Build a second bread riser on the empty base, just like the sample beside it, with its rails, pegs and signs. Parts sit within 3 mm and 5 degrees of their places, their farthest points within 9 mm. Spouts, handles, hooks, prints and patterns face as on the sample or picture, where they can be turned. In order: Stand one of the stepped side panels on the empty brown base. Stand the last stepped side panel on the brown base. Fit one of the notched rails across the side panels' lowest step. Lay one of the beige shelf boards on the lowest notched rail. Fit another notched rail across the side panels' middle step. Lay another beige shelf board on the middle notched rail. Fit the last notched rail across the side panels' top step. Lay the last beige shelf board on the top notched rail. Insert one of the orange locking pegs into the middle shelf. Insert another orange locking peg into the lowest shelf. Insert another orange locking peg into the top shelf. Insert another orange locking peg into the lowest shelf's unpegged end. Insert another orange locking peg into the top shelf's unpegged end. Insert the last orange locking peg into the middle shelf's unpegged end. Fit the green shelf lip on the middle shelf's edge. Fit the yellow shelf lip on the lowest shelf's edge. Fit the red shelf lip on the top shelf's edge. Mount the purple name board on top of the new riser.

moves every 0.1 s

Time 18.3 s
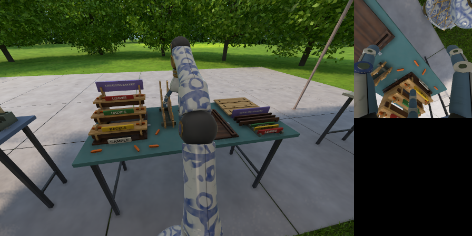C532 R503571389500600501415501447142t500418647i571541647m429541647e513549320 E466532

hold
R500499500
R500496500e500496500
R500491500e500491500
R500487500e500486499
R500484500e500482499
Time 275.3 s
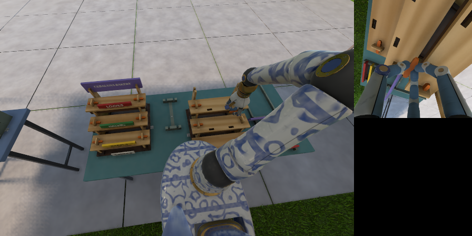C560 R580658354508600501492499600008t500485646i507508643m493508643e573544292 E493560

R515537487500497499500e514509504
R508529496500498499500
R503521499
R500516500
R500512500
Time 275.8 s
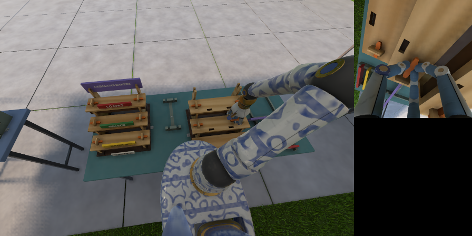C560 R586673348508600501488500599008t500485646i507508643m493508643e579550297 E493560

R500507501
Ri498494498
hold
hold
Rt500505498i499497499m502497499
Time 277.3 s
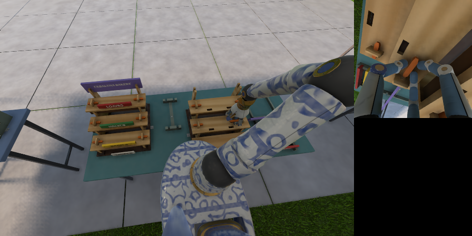C560 R586675348509600501488500599023t500479646i515510645m485511645e579551298 E493560

Rm497500501
Ri502501501m498500501
hold
R500500500
R500497500
R499495500
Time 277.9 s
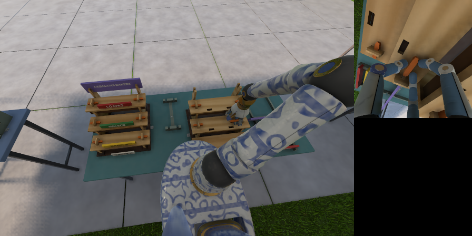C560 R586674348509600501488500599027t500478647i519511646m482511647e579550298 E493560

R499494500
R499495500
hold
hold
hold
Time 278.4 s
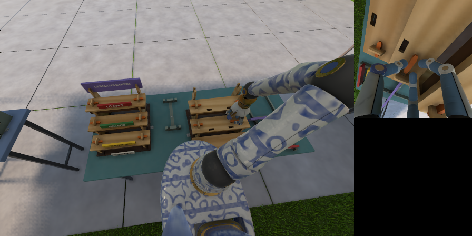C560 R586671348509600501488500599027t500478647i519511646m482511647e578549296 E493560

R497502500500496501500t500505500i496498500m505497500
R493502499499490501500t500511500i492495500m509494500
R489502497499483502500t500504499i496497499m505497498
R484502496499476504500t500513494i483490491m517490490
R483502496499474504500t500503500i498499500m503498500
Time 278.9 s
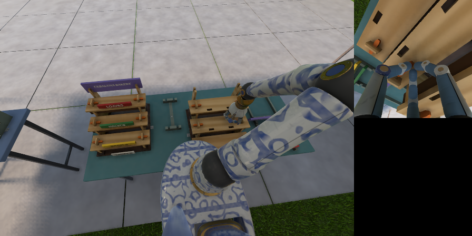C560 R580671347504600501459501591000t500491644i507504643m494503642e579549295 E493560

R485503496498476503500i500500503e506501488
R489505498499483503500t500497501i503502502m497502502e506502491
R495507499500491502500t500510495i487493492m512493492e503500495
R500509500500496501500t500502500i497498499m503499499e503501497
R504511501t500507497i490495495m509495495
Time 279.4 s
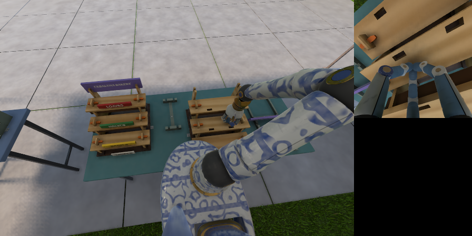C560 R576674346501600500440500580000t500492645i507504644m494503644e584552294 E493560

R508508501t500502499i497499499m503498499
R511504502t500497501i503502502m497502502
R513502502t500497502
R513501502
R515501502
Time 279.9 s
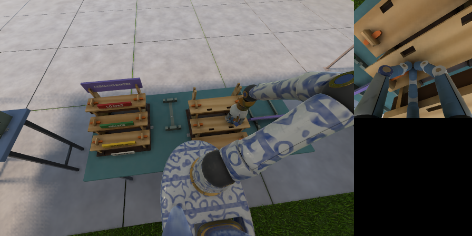C560 R582675347500600500440500580005t500489646i509505646m491505646e587554293 E493560

R515502502
R514502502
R511502502
R506502501
hold
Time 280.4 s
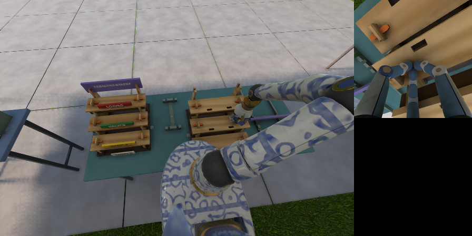C560 R588675347500600500440500580005t500490646i509505646m491505646e589556292 E493560

Rt500499500
hold
Rt500496500i503501500m497502500
R497500499t500489500i507504500m492505500
R494497497t500482500i512507500m488507500
R495493497t500486500i512507500m488507500
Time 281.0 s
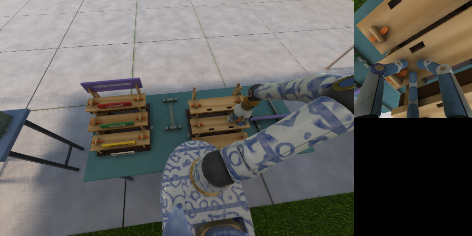C560 R587674346500600500440500580027t500475646i518510646m483510646e588555291 E493560

R499489496500499500500t500493500
R501482489500495500500t500499500
R501476481499492500500e485480467
R502474476499490500500e482480462
R503476475499490500500e479480464
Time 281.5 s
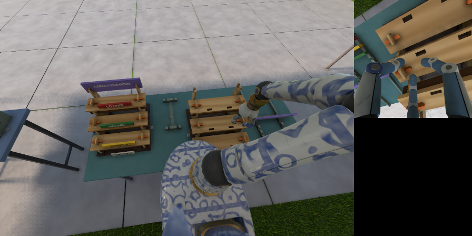C560 R587661338501600500430501572039t500472646i524514646m477514646e582547280 E493560

R502484480499493500500
R501492488500496501500
R501497495500498501500
R501500499
hold
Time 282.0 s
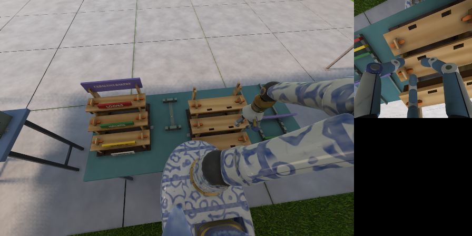C560 R588657333500600499426501568039t500472646i524514646m476514646e578544272 E493560

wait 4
R501502501
hold
hold
R500502501
hold
B500499500
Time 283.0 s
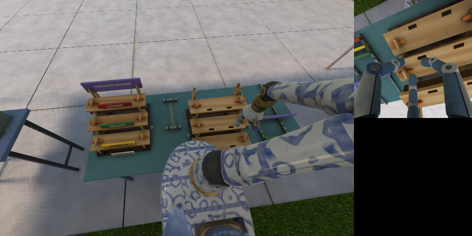C560 R588657333500600499427501568039t500472646i524514646m476514646e578544273 E493560

B499495500
B498489500
B496483500
B495477500
B494473500
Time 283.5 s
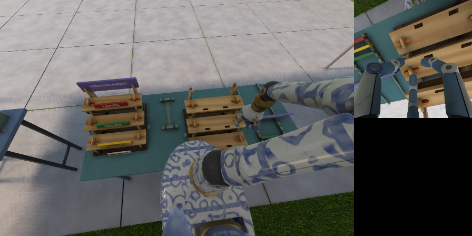C560 R588657333500600499427501568039t500472646i524514646m476514646e579544273 E493560

B493468500
B492464500
B492461500
B491458500
B490456499
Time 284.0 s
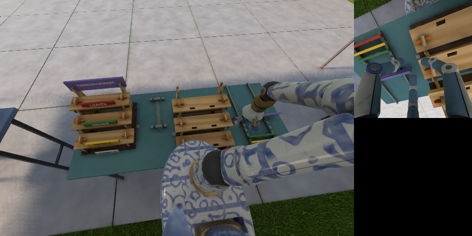C560 R588657333500600499427501568039t500472646i524514646m476514646e578544273 E493560

B490454499
B491454500
B491455500
B492456500
B493456500
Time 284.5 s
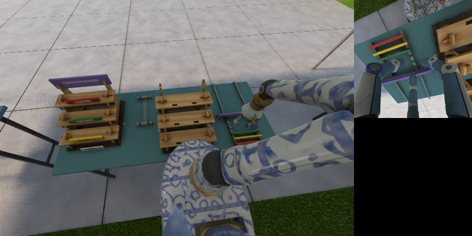C559 R587656338500600500427500568039t500472646i524514646m476514646e579544284 E493560

B494459499
R499505515 B494462499
R498505519 B496466499
B496470500
R479503532501491501500 B494474501
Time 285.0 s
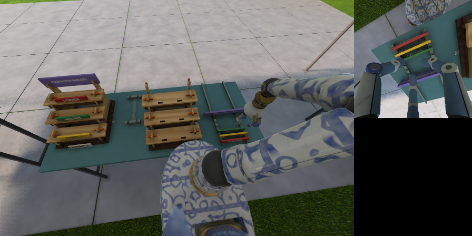C558 R592657343500600498433501574039t500472646i524514646m476514646e581547294 E493560

R468500532502487501500 B492479501
R463500538502484500500 B492484500
R462500539501483500500 B495490500
R462499535501484501500
R464499533502485501500
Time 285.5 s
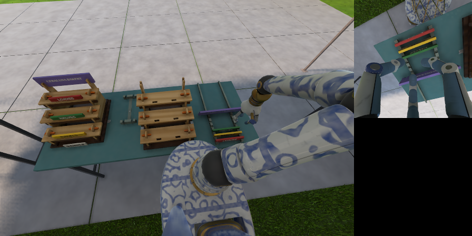C558 R588656348501600499429501570039t500472646i524514646m476514646e581547298 E493560

R465499532502486501500
R466500530
R467500530
R468500529501487501500
hold
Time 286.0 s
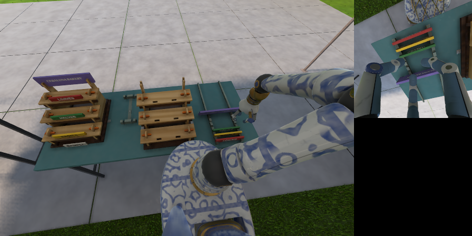C558 R586656349501600499427501569039t500472646i524514646m476514646e581547299 E493560

R470500528502487501500
hold
hold
R473507527
R476515526
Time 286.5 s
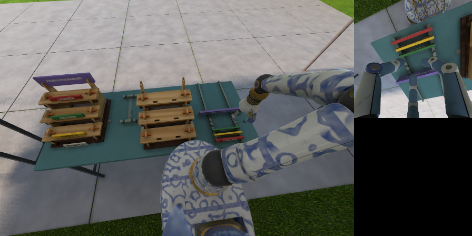C558 R587657349501600500427501568039t500472646i524514646m476514646e582548300 E493560

R479527526501486501500e496495483
R483538524500484501500e504501488
R489547522500482501500e509506492
R495552518500482500500e512509492
R495549514500484500500e510507491
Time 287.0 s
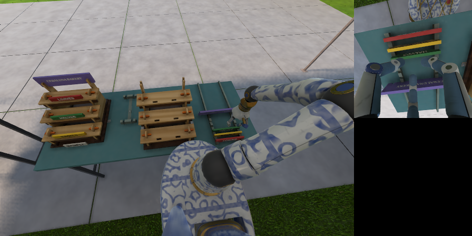C558 R586679353501600498414502551039t500472646i524514646m476514646e592562312 E493560

R496543513500487500500e507502488
R501531509501493500500e504494480
R503520506501497500500e501485473
R504510504e498478469
R504504504e497474466
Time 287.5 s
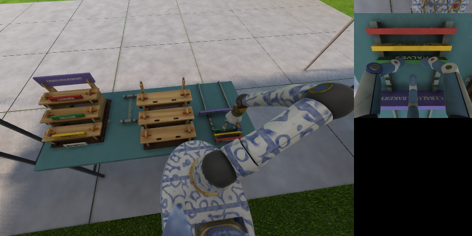C558 R584693356501600497408502539039t500472646i524514646m476514646e596572321 E493560

Re497472464
hold
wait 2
R504501504500499500500
R504501505
hold
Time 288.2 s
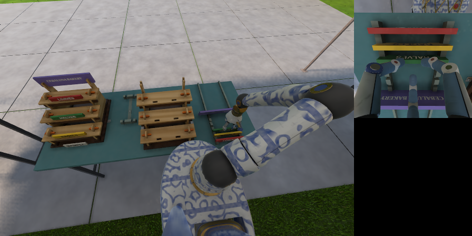C558 R584693357501600497408502539039t500472646i524514646m476514646e596572321 E493560

hold
hold
R504507504501500500500
R504512504
R504515503501501500500
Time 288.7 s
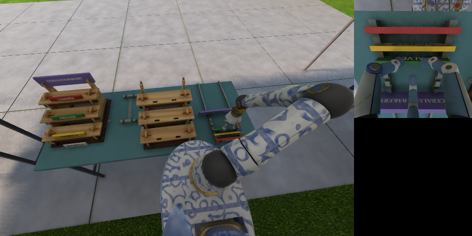C558 R584695357501600498408502539039t500472646i524514646m476514646e596574322 E493560

R504516503
R504516504
R504515504
R504511504e503480471
R505507504
